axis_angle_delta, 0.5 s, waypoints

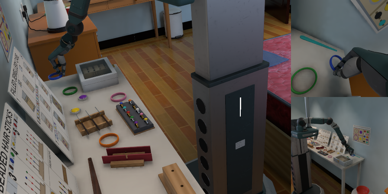R 441 536 71, 1 1 -100, 60 80 2, 0, tips 15 37 125, 18 51 125, 6 45 63. Base. Camera -977 674 615, 83 -31 -47, -42 -90 -14

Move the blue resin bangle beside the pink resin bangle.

position: -14.7 -13.3 2.0; rotation: 0.02 0.00 1.00 4.8; thumb: 0.3 1.1 -0.3; index: 0.1 -0.9 -0.3; middle: 0.0 0.1 -0.1
